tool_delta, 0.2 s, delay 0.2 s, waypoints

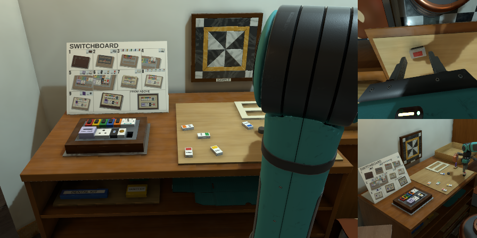R 369 467 794, 0 100 0, -98 0 -20, 57. Camera 1318, 0 46 89, 100 1 0

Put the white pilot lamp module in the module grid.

R500501518500500499500
